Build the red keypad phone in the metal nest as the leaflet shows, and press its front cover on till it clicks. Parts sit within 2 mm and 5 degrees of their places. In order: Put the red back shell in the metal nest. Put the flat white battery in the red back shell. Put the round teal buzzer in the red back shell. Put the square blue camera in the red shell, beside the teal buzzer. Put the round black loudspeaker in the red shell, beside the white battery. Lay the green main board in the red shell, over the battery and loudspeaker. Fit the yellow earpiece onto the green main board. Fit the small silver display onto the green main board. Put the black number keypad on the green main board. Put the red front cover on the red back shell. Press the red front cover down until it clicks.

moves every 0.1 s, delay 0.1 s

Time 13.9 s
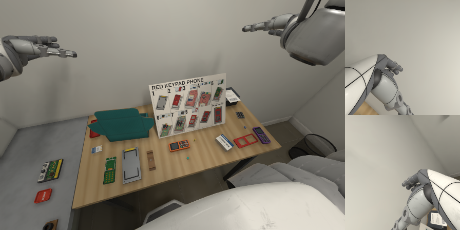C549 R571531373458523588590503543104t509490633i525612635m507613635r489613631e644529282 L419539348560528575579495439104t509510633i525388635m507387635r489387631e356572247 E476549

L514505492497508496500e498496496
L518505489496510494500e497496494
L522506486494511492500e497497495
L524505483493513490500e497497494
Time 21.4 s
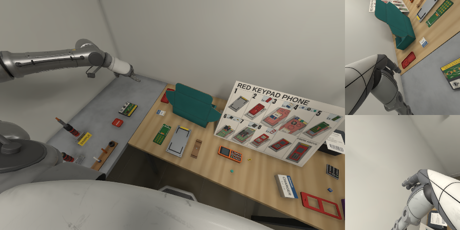C554 R644529299522523595597503477104t509490633i525612635m507613635r489613631e645527182 L437617398493587548401488507072t509509633i517390635m506453581r489457572e366547309 E515554

L525488505495503497500t502490500i500507499
L537494506495506495500t502489500i500506499
L549501508497508496500t502489497i500506499
L557508509500509497500t501494499i500505500
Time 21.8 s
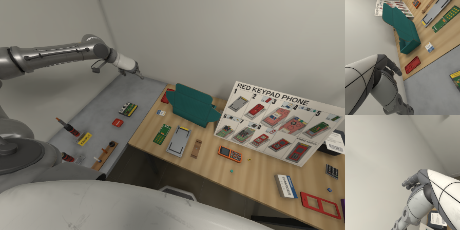C554 R644530299522523595597503477104t509490633i525612635m507613635r489613631e645527182 L447614400499591543401494511055t511497634i516401635m506453580r489457572e371549316 E515554

L561515509501510498500t501495497i500505499e537525533
L560520509500510499500t500497499i500505498e542523533
L555526510492509502500t501488498i501512500m500500498r500500498
L549532510483507504500t500500499i500501498m500501500r500500499
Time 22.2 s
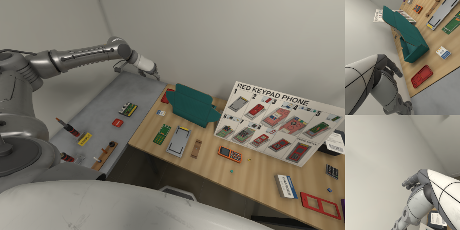C554 R644530299522523595597503477104t509490633i525612635m507613635r489613631e645527182 L471620404507591541403497525043t512489631i516408634m506453580r489457572e386559329 E515554

L540535510478505506500t500497500i500503500
L531537508476503507500t500490499i501510499m500500498r500500498
L520535505480501505500t500503500i500498498m500499500r500500501
L512534503487500504500t499497499i500502499m500500499r500499500
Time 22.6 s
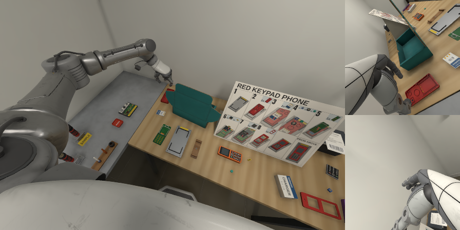C554 R644530299522523595597503477104t509490633i525612635m507613635r489613631e644527181 L488636407503599512406499534033t513483631i517414634m506453580r489457570e414568343 E515554

L504529501t499493498i500507498m500500497r500499498
L500522499499500501500t499506500i499495499m500500501r500500501
L498512499
hold
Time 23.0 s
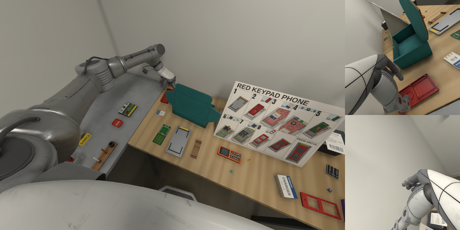C554 R644530299522523595597504477104t509490633i525612635m507613635r489613631e644528181 L492648408500600500406500535026t514478630i517420632m506453577r489456569e430574346 E515554

hold
Lt500501500
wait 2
L498499499
L497499499
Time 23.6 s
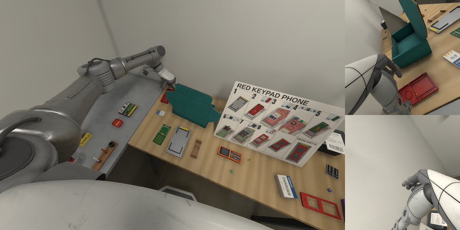C554 R644530299522523595597503477104t509490633i525612635m507613635r489613631e644528181 L492649408500600500406500534042t512489630i516409631m506453580r489456571e431575346 E515554

hold
hold
hold
L498503497
L497508495500499500500
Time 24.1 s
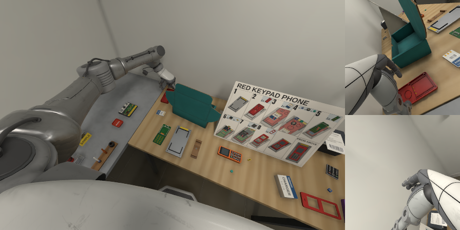C554 R644530299522523595597503477104t509490633i525612635m507613635r489613631e644528181 L492649408500600500406500534042t512489630i516409631m506453580r489456571e431575345 E515554

L496511494
L496512494
L497512495e503504499
L498511496
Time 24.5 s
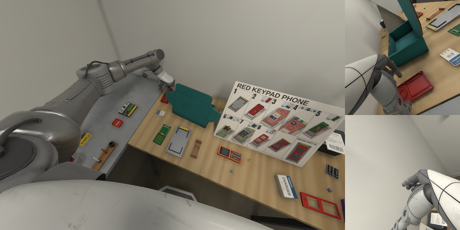C554 R644530299522523595597503477104t509490633i525612635m507613635r489613631e644528181 L490654406500600500406500534042t512489630i516409631m506453580r489456571e429577344 E515554

L498507498
L499505498
L499502499
L499500499
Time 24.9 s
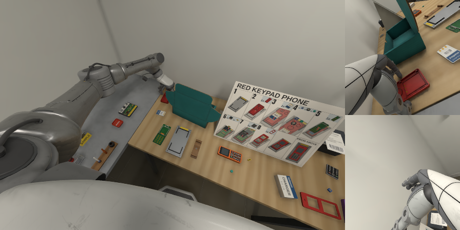C554 R644530299522523595597503477104t509490633i525612635m507613635r489613631e644528181 L490658405500600500406500534042t512489630i516409631m506453580r489456571e430579344 E515554

hold
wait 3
L499500499
L499501499
L499501499
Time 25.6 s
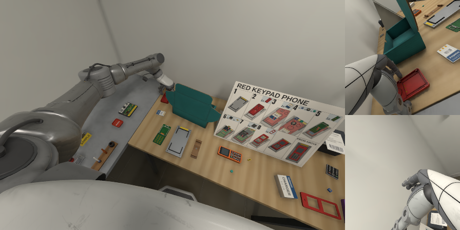C554 R644530299522523595597503477104t509490633i525612635m507613635r489613631e644528181 L490658405500600500406500534042t512489630i516409631m506453580r489456571e430579344 E515554

L499501499
L499502499
L499503499i501500500
L499499499
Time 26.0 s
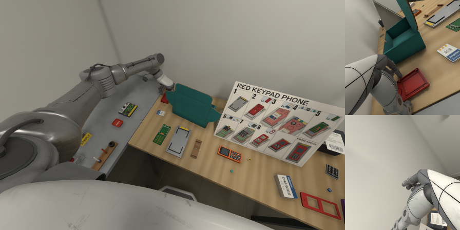C554 R644530299522523595597503477104t509490633i525612635m507613635r489613631e644528181 L490658406500600500406500533042t512489630i516409631m506453580r489456571e431579344 E515554

hold
hold
hold
hold
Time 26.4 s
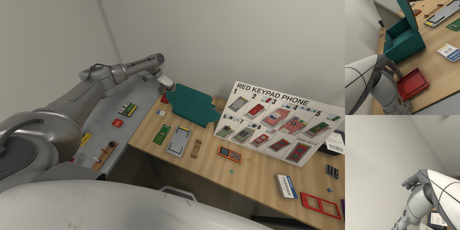C554 R644530299522523595597503477104t509490633i525612635m507613635r489613631e644528181 L490658405500600500406500534042t512489630i517409631m506453580r489456571e431579344 E515554

Li499501501
Lt500498498i499503498
Lt500497500i500504500r500500499
L499500499t500493500i500506499m500500497r500500497
Lt500494499i500506499
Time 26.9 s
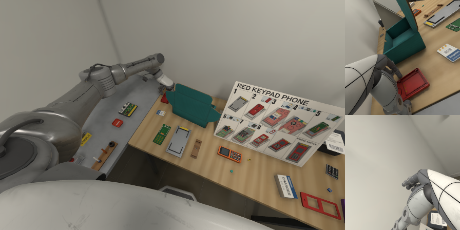C554 R644530299522523595597503477104t509490633i525612635m507613635r489613631e644528181 L490658405500600500406500534039t513488629i516412630m506453580r489456571e431579344 E515554

Lt500501498i500499498m500500501r500500501
Lt499501499i500497500
Lt500499501i501501500m500500501r500500501
Lt500495500i501506499m500500496r500500497
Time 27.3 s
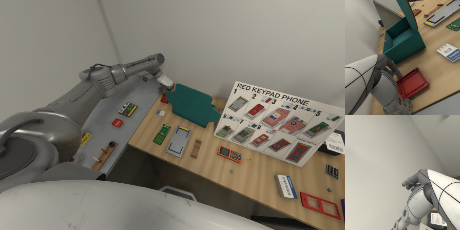C554 R644530299522523595597503477104t509490633i525612635m507613635r489613631e644528181 L490659405500600500406500534037t513486628i516413629m506453580r489457571e431579344 E515554

Lt500495499m500500496
Lt500502499i500498500m500500502r500500501
Lt500498499i499500500m500500502r500500502
Lt500496499i500502500m500500498r500499498
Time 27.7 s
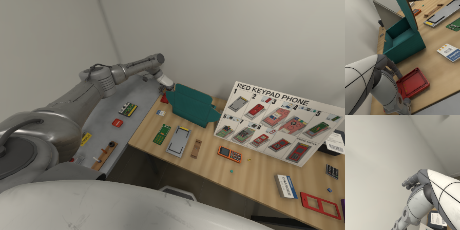C554 R644530299522523595597503477104t509490633i525612635m507613635r489613631e644528181 L490659405500600500406500534035t513485629i517415629m506453577r489457568e431579344 E515554

Lt500495499i500504499r500500497
Lt500496499i501504499r500500497
Lt500497499m500500497r500500497
Lt500496499m500500497
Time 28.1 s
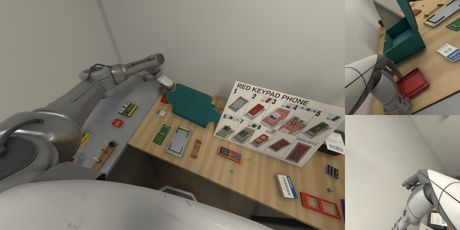C554 R644530299522523595597503477104t509490633i525612635m507613635r489613631e644528181 L490659405500600500406500534034t514484628i516415629m506453575r489456567e431579344 E515554

Lt500496499m500500497r500499497
Lt500496499i500504499m501500497r500499497
L499498499
Lt500496500m500499498r500499498
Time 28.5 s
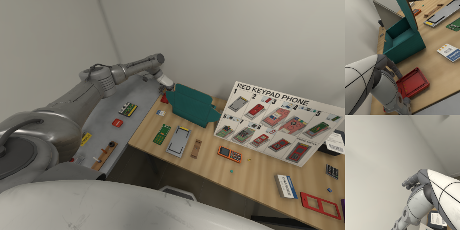C554 R644530299522523595597503477104t509490633i525612635m507613635r489613631e644528181 L490659405500600500406500534034t514484627i517415629m507453572r489455563e431579344 E515554

Lt500495500
hold
hold
L499498499
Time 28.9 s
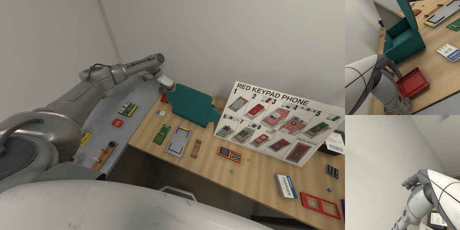C554 R644530299522523595597503477104t509490633i525612635m507613635r489613631e644528181 L490658405500600500406500534034t514484627i517415628m507452570r489454561e431579344 E515554

hold
L499497499
L499497498
L499496499
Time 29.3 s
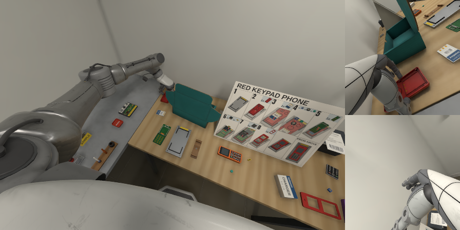C554 R644530299522523595597503477104t509490633i525612635m507613635r489613631e644528181 L490658405500600500406500534034t514484627i517415628m507452570r489454561e430579344 E515554

L498496499
L499495499
L499493498
L498485498
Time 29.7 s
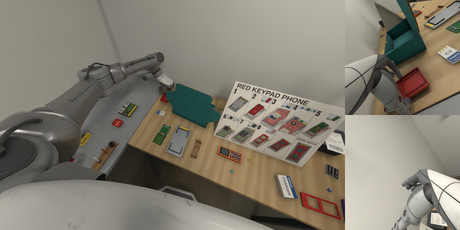C554 R644530299522523595597503477104t509490633i525612635m507613635r489613631e644528181 L490656405500600500406500534034t514484627i517415628m507452570r489454561e429578344 E515554

L496477498
L493466496
L489456493
L482448489e466472498
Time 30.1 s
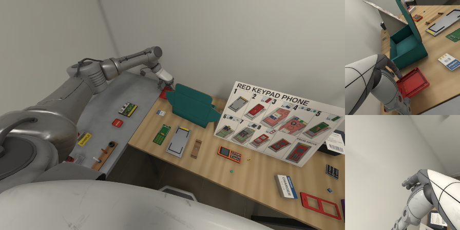C554 R644530299522523595597503477104t509490633i525612635m507613635r489613631e644528181 L488645404499600501406499534034t514484627i517415628m507452570r489454561e423574344 E515554

L475444484499500499500e460469494
L469444478e456468490
L466448473
L464453468
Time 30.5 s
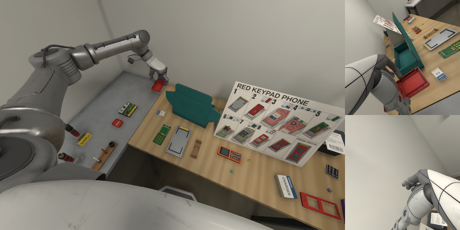C554 R644530299522523595597503477104t509490633i525612635m507613635r489613631e644528181 L478623397500600501406500534034t514484627i517415628m507452570r489454561e406562341 E515554

L464458462
L466466453
L472476446e457477467
L483491440498501500500e464482469
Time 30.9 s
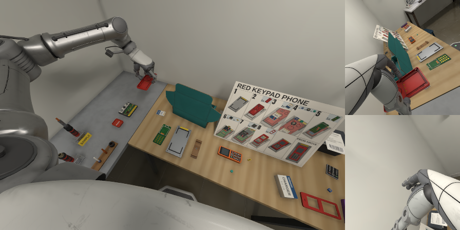C554 R644530299522523595597503477104t509490633i525612635m507613635r489613631e645528181 L465607380500600501406499533034t514484627i517415628m507452570r489454561e385551330 E515554

L495504438498502500500e473489473
L510518440498503499500e484499484
L522527445499503499500
L530534451499503500500
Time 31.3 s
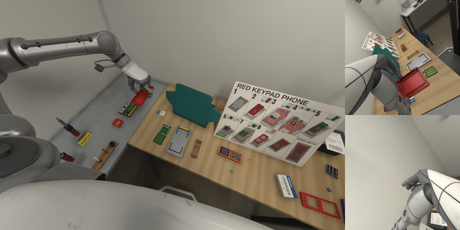C554 R644530299522523595597503477104t509490633i525612635m507613635r489613631e645527182 L465610356500600501407500536034t514484627i517415628m507452570r489454561e373545319 E515554

L535537456
L538539460499501499500
L541539464
L543540468500501499500
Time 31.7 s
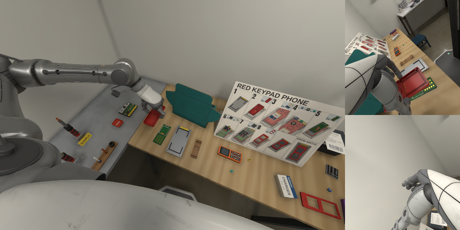C554 R644530299522523595597503477104t509490633i525612635m507613635r489613631e645527182 L480626339499600499408500538034t514484627i517415628m507452570r489454561e377555322 E515554

L544541471
L542539475
L538535479
L531530484
